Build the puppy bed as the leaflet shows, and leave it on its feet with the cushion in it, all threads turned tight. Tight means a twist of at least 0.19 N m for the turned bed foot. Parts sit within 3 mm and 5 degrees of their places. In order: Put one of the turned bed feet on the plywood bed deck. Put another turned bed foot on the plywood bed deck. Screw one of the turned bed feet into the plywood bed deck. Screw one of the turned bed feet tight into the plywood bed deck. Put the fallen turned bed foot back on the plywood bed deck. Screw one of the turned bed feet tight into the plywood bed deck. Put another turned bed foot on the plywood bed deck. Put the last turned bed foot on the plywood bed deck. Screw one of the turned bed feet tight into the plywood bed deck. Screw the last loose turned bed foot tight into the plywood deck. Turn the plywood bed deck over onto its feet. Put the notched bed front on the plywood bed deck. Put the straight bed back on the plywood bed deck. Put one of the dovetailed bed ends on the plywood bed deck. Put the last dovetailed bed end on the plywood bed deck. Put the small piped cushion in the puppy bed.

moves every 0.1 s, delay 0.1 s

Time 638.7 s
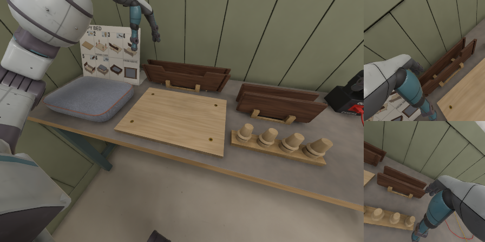C547 R606540303500600500549500587119t521486652i530630654m506630655e656532194 L462535398500600501450501413119t522514652i530370654m506370654e370551331 E529547

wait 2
R500501500
Re500498498 L500501500e498497498
Re499496497 Le497495497
Re499495497 Le496494496
Re499495496 Le496493496
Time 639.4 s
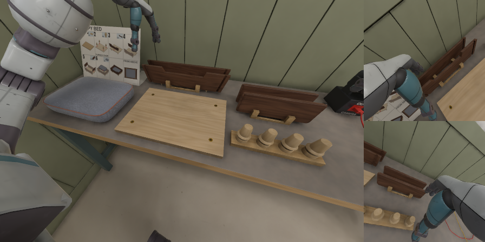C547 R606542304500600500549500587119t521486652i530630654m506630655e656533194 L462537399500600501450501413119t522514652i530370654m506370654e369552331 E529547

Re499494496 Le495492495
Re499492495 Le495490494
R500501500e499491494 Le494489493
Re499490494 L500501500e494488493
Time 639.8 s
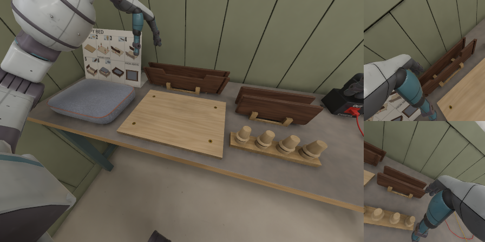C547 R607546304500600500549500587119t521486652i530630654m506630655e656534193 L463542399500600501450501413119t522514652i530370654m506370654e367552330 E529547

Re499490494 Le493487492
Re499489493 Le493486492
Re498488493 Le493485492
Re498488493 Le493484491
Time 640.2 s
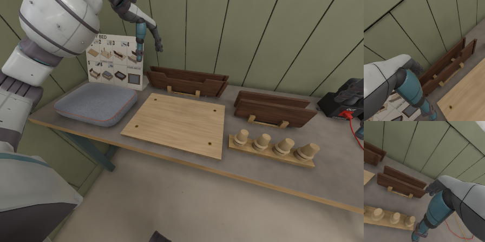C547 R608553306500600500549500587119t521486652i530630654m506630655e656536192 L464549401500600501450501413119t522514652i530370654m506370654e366553328 E529547

R500501500e498486492 Le492482491
Re498486492 L499501500e492481491
Re498486493 Le492481491
Re498486493 Le493481491
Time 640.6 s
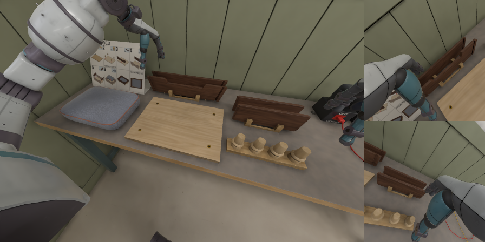C547 R609562308500600500549500587119t521486652i530630654m506630655e657540191 L465558403500600500450500413119t522514652i530370654m506370654e364555326 E529547

Re498485493 Le493480492
R500501499e498485493 L501501499e494481492
Re498485493 Le494481492
Re498484494 Le495481492
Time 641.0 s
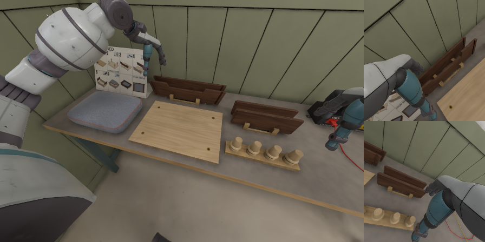C547 R610572310500600500549500587119t521486652i530630654m506630655e657543190 L466567405500600500450501413119t522514652i530370654m506370654e362557325 E529547

Re498484494 Le495480493
Re497485495 L499501500e495482493
Re497485495 Le496482493
Re497483495 Le497481493
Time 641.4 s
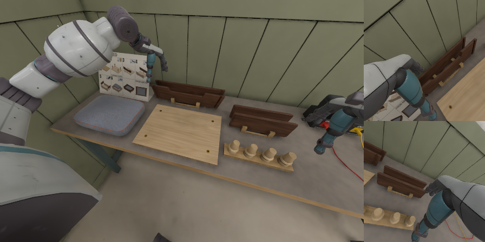C547 R611581312500600500549500587119t521486652i530630654m506630655e657546190 L467577407500600500451501413119t522514652i530370654m506370654e362558325 E529547

Re497482495 Le497480494
Re497484495 Le498482494
Re496484495 Le498483494
Re496482495 Le499482494
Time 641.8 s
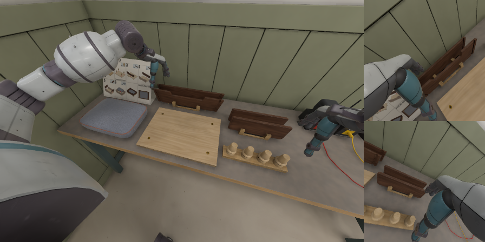C547 R613591316500600500549500587119t521486652i530630654m506630655e658549192 L469587410500600500450500413119t522514652i530370654m506370654e363561326 E529547

Re495481495 Le499482494
Re495481495 Le499482494
Re494481495 L500499500e500483494
Re494481495 Le501484493
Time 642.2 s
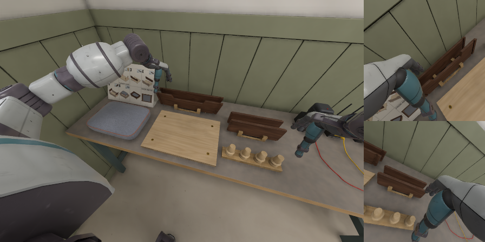C547 R616602320500600500549500587119t521486652i530630654m506630655e658552195 L472598416500600500451501413119t522514652i530370654m506370654e365565328 E529547

R500499500e494481496 Le501485494
Re494485497 L499500499e501488495
R499500500e495489497 Le501492496
R500498500e496490497 Le501493496
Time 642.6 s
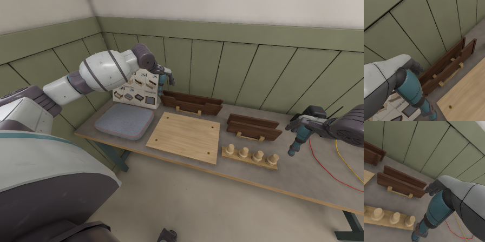C547 R619612327500600500549500587119t521486652i530630654m506630655e659555199 L475607422500600500451500413119t522514652i530370654m506370654e369569332 E529547

Re497491498 L501498500
R500498500
Re498496499 L500497500e501496498
hold
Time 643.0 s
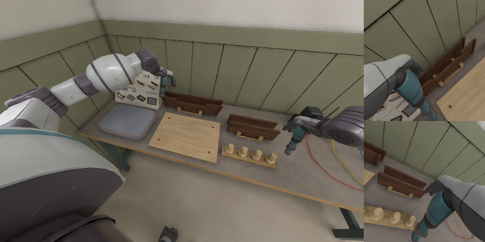C547 R621615330500600500549500587119t521486652i530630654m506630655e660557202 L477611424500600500451500413119t522514652i530370654m506370654e371571334 E529547

hold
hold
hold
hold
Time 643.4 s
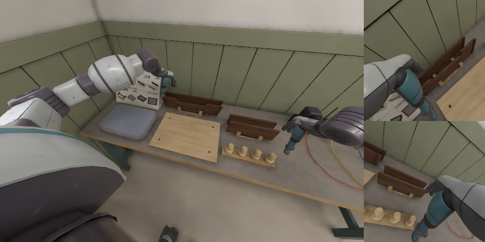C547 R621615330500600500549500587119t521486652i530630654m506630655e660557203 L477611425501600500451501413119t522514652i530370654m506370654e372572335 E529547

L500499500
E499500
E483500
E455500
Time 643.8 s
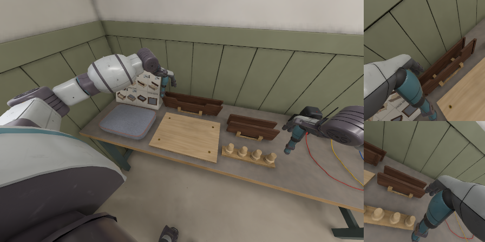C547 R621615331500600500549500587119t521486652i530630654m506630655e660557203 L477611425500600500451501413119t522514652i530370654m506370654e371572334 E529547

E426500
E410500
E418500
E445500
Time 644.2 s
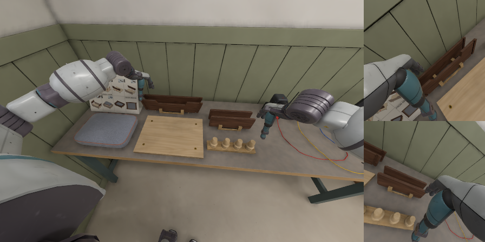C547 R588615361500600500522500597119t521486652i530630654m506630655e662557249 L423611411500600501477501403119t522514652i530370654m506370654e347572295 E513547

hold
hold
hold
hold
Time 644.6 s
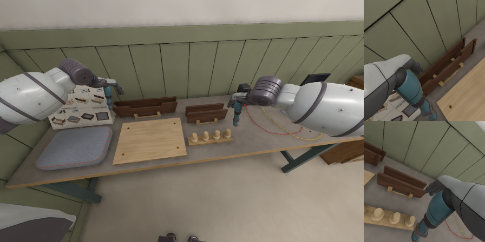C547 R569615372500600500508500600119t521486652i530630654m506630655e657557271 L399611399500600501491501400119t522514652i530370654m506370654e340572273 E505547

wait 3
Li501500500
Li502500500m501500500
Li503500500m502500500
Lm503500500
hold
hold
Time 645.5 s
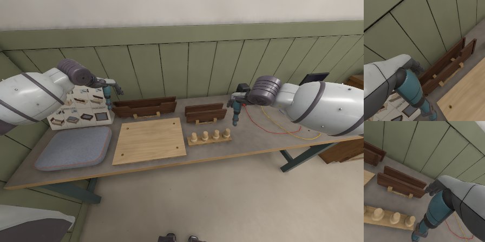C547 R569615372500600500508500600119t521486652i530630654m506630655e657557272 L398611399500600501491501400119t522514652i533371654m508370654e340571273 E505547

Li501500500
hold
hold
Ri501500500
Ri502500500m501500500
Ri503500500m502500500
Rm503500500
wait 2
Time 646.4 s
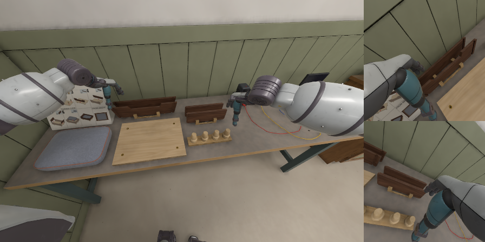C547 R569615372500600500508500600119t521486652i533629654m508630655e657557272 L398611399500600501491501400119t521514652i534371654m509370654e340571273 E505547

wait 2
B500500501
B500498510
B500496525
B500494543
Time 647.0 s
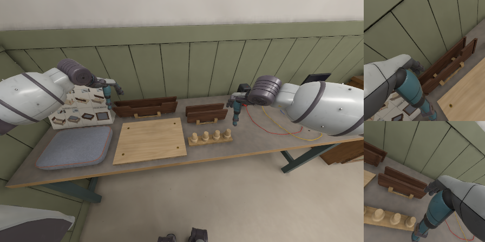C547 R569615372500600500508500600119t521486652i533629654m509630655e657557271 L398611399500600501491501400119t522514652i534371654m509370654e340572273 E505547

B500492557
B501490567
B501489572
B501489572
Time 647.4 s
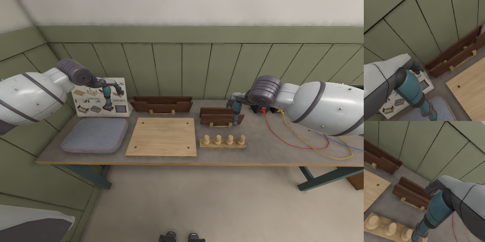C547 R569615372500600500508500600119t521486652i533629654m509630655e657557272 L398611399500600501491501400119t521514652i534371654m509370654e340571273 E505547

B500489568
B500491559
B500493545
B500496528
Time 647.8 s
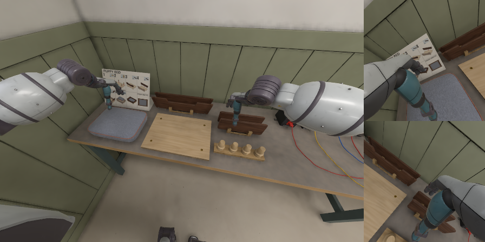C547 R569615372500600500508500600119t521486652i533629654m509630655e657557272 L398611399501600501491501400119t521514652i534371654m509370654e340571273 E505547

B500498512
R501501500
hold
hold
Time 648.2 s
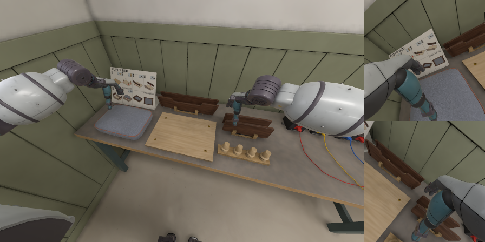C547 R569615372500600500508500600119t521486652i533629654m509630655e657557271 L398611399500600501491501400119t522514652i534371654m509370654e340571272 E505547

hold
R500501499i501499501 L503501499500501500500i500501500
R504505496t500503501i501493501m500496500 L521504493500504500500t500497501i500507501m500504500
R508510492500501501500t500507501i500490501m500493500 L542508487500508500500t500493501i500510501m500507500
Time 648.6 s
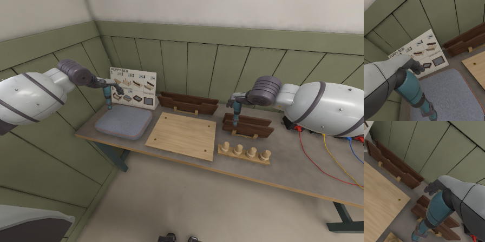C547 R570616371500600500508500600119t521487652i534626655m509629654e658557271 L402612398500600501489501401119t521513652i534374654m509371654e340572273 E505547

R511513490500502502500t500510501i500490500m500490500 L559511482500511500500t500490501i500511500m500510500
R512514489500502502500t500510500m500490500 L565511480500512500500t500490500i500510500m500510500
R512513489500501502500t500510500i500494499m500489500 L567511480500513500500t500490500i500509500m500511500
R512513489500501502500t500510500i500493500m500489500 L566512480500513500500t500490500i500510500m500511500
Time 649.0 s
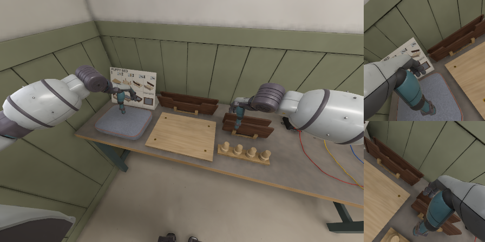C547 R574621367497600500511500599095t522500653i534615655m509616654e660558264 L426616390500600501473501404094t522500653i534388655m509384654e345579278 E505547

R512514488t500511500i500490500m500489500 L565512480499513499500t500489500i500510500m500511500e519519520
R513514487500502501500t500511500i500490500m500489500 L565512480499512499500t500489500i500505500m500511500e521519521
R514514486500502501500t500505500i500496500m500499500 L566512480500512500500t500490500i500505500m500505500
R515514486499502501500t500509500i500497500m500496500 L567513479500513500500t500496500i500505500m500505500
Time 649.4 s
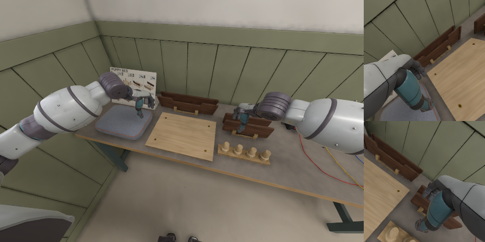C547 R579627362496600500513500599071t522512653i533604655m509604654e663558257 L453621382500600501456501410070t522487653i534397655m509397654e354588286 E505547

R515513485t500499500i500499500m500498500 L567512479499513499500t500497500i500504500m500504500
R515512485500501501500t500502500i500496500m500495500 L565511480499513499500t500493500i500504500m500505500
R514512485t500506500 L565512479500513500500t499500500i500501500m500501500
R515511485500502500500t501522497i499490499m500491498 L566512479500513500500t500498500i500502500m500502500e537520525
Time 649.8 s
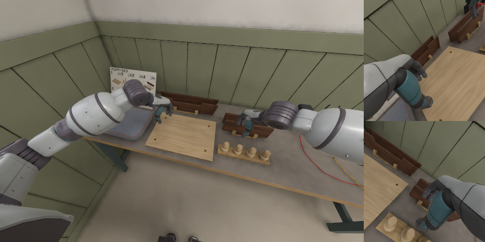C547 R585632356495600500514501599064t522516653i533601655m509601655e666557249 L481626373500600500440500420060t522482653i534402655m509401655e368598296 E505547

R515511485t500501500i500499500m500499500 L566513479500512500500t500502500i500499500m500499500e540519525
R515510485500501499500 L566512480500512500500
R515509484i501503500 L566512480500513499500t500501500m500499500
R515509483500501499500m500501500 L566512480500513499500
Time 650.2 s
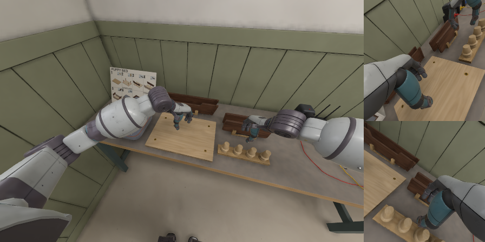C547 R592637349496600500516500599061t521518653i534599655m509599654e668556241 L511632364500600500425500434062t521483653i534401655m509400655e385606306 E505547

R515508484500501499500 L565512480500513499500
R514508484500500499500 L566512479500512500500
R513507485500500498500 L566512479500512500500e550510518
R512506487 L566512479500513499500
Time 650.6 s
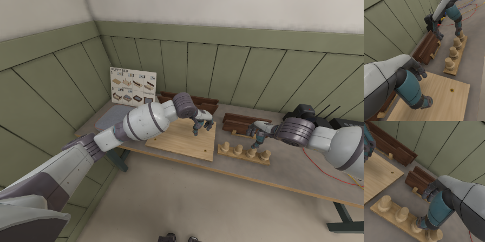C547 R597640343498600500516500599061t521517653i534599654m509599654e670554233 L535636356499600500416500446062t521483653i534401655m509400655e406612314 E505547

R510504489500500499500 L565512480500513499500
R509504490500500499500 L563512480500512499500
R508504491 L554510483500510500500
R507503491499500499500 L541507487500508500500
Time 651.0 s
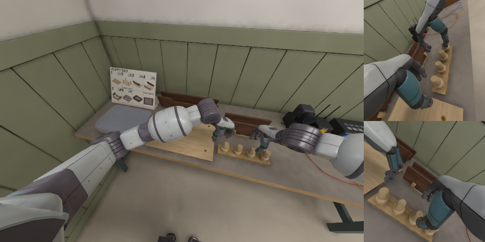C547 R601641339499600501517500599061t521517653i534599654m509599654e670552228 L560641348499600500408499461062t521483653i534401655m509400655e427615319 E505547

R504502494 L522504493
L507501498
hold
L499499500500500499500
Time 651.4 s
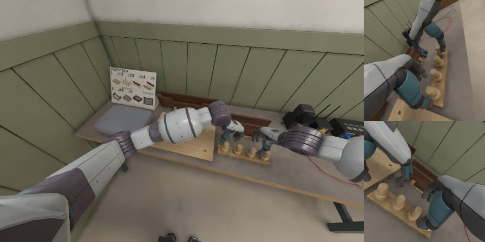C547 R602642337500600500516500599061t521517653i534599654m509599654e671551227 L566642347499600500407499465062t521483653i534401655m509400655e433615319 E505547

R500502500 L500503500
R500514502 L501514501
R499526503t500502500i500498500m500498500 L501527502t500498500i500502500m500502500
R499531504t500506500i500495500m500495500 L500532502t500495500i500505500m500505500
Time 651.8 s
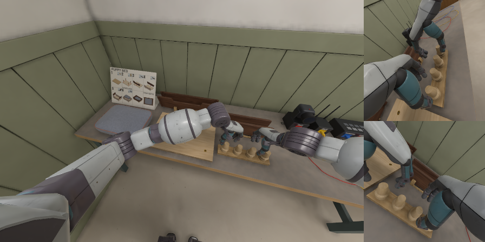C547 R602647338500600500516500599061t521517653i534598654m509599654e670553230 L566647347500600500406500465062t521483653i534401655m509401655e432617318 E505547

R499528503t500509500i500492500m500492500 L500529502t500491500i500508500m500508500
R500521501t500511500i500490500m500490500 L500522501t500489500i500510500m500510500
R500517499t500511500i500489500m500489500 L500518499t500489500i500511500m500511500
R500509499t500510500i500489500m500489500 L500509500t500490500i500511500m500511500
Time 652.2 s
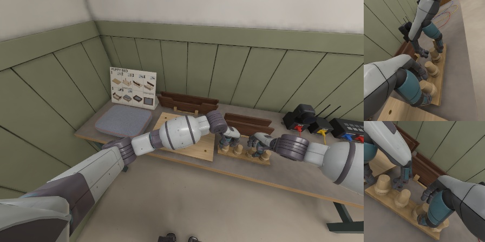C547 R602657338500600500516500599038t522529653i534587655m509588654e669557232 L566657347500600500406500465039t522472653i534413655m509412655e432621314 E505547

R500504500t500497500i500489500m500489500 Lt500490500i500511500m500511500
Rt500501499i499500499m500500499 Lt500503500i500501500m500501500
Rt501517495i499497498m500497497 Lt501487496i499505498m500506497
Rt503534490i498492497m500492496 Lt503472491i498512496m499512494
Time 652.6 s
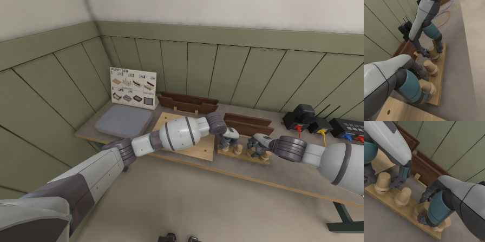C547 R602658339500600500516500599029t522532653i533581654m509582653e669558233 L567658348500600500406500465031t521469653i534419655m509417655e432621314 E505547

Rt504536487i498485495m499486494 Lt504461486i498517494m499517492
Rt504532488i498484495 Lt504464487i498518494m499518492
Rt503533488i498480494m499482493 Lt504464487i497519494m499520492
hold
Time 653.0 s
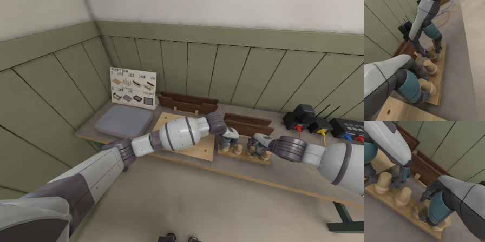C547 R602658338500600500516500599025t522536652i534582654m508582653e669558233 L567658348500600500407500465028t521466653i534419654m508417655e432621314 E505547

Ri497481494m500483494 Lm500521491
hold
hold
R500494500 L500490500e499494505
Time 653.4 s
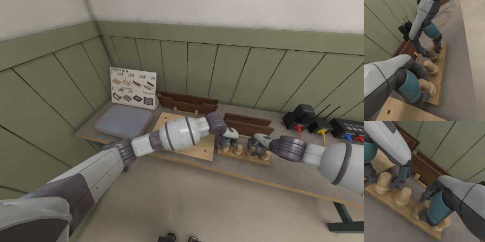C547 R602658339500600500516500599025t522535652i534581654m509581654e669558233 L567658348500600500407500464028t521466653i534419655m509417655e432621314 E505547

R500487500 L500478500e500490509
R500481501 L501462501e501485513
R499479500 L499456500e503483514
R499475500 L495452505499495502500t506464487m499518493e504481516
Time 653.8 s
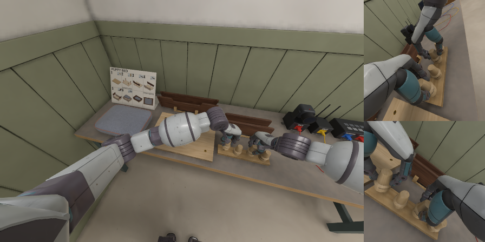C547 R602651339500600500516500599025t522535652i534581654m509581654e670555231 L566645348500600500407500465027t520466653i534419655m509419654e432616318 E505547

R499471500 L488455512499489505500e504479516
R496471500500499500500 L479463522498479508500e505479516
R493470501500497500500 L470469531497471511500
R489472501500496500500 L464474536497466513500
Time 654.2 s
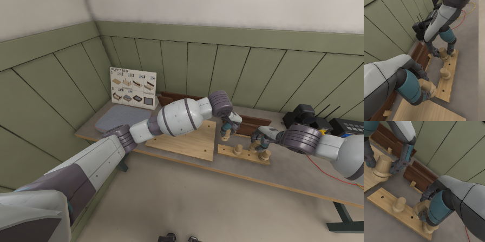C547 R600638339500600500514500599025t522535652i534581654m509581654e670552228 L556628357489599495423488437027t522466653i534419655m509420654e433608325 E505547

R484473502500495500500 L461476537498465515500
R478476503500492500500 L459478535498464515500
R472479502499490500500 L457479532499464515500e503468519
R467481503500489500500e498500518 L456480530501464515500e495453524
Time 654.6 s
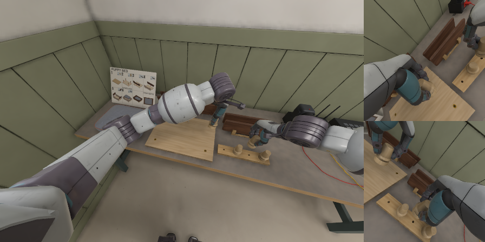C547 R592629339500600500504500600025t522535652i534581654m509581654e670551231 L541620369477596484461476411027t522466653i534419655m509420654e436598331 E505547

R465483504500488500500 L454480528502465515500e489442526
R466488504500488500500 L454484524503467513500e486444521
R468494502499489500500 L455489520503469512500e483440519
R467497502500489501500 L453493516505470511500e479430517
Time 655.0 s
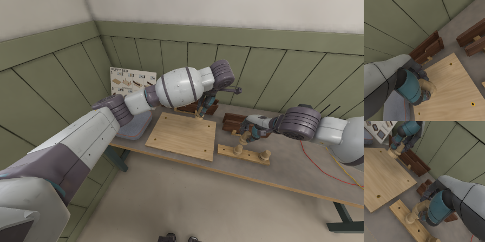C547 R578624340501600500488500599025t522535652i534581654m509581654e669552240 L523614377471592474510476403027t522466653i534419655m509420654e430576340 E505547

R464498503500488501500 L447494514507468510500e476422513
R462501504500487500500 L440500509509466509500e473430506
R461507504500487500500 L435507504511466507500e469447499
R462512503500487501500 L435515497513469504500e465461494
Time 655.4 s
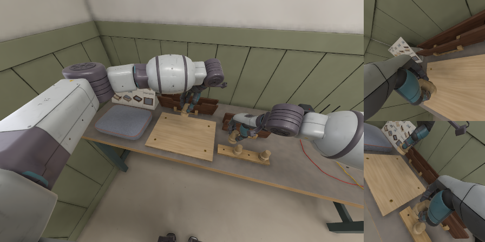C547 R563625342501600500471500596025t522535652i534581654m509581654e665556251 L499614381472592472554491417027t522466653i534419655m509420654e419549343 E505547

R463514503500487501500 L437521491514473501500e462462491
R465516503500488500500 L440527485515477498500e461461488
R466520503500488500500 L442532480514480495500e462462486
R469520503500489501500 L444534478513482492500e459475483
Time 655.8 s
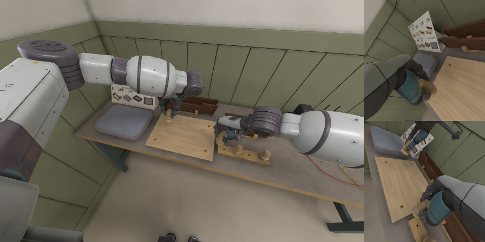C547 R547633343500600500452500588025t522535652i534581654m509581654e660562263 L473626375485598486581504442027t522466653i534419655m509420654e403533338 E505547

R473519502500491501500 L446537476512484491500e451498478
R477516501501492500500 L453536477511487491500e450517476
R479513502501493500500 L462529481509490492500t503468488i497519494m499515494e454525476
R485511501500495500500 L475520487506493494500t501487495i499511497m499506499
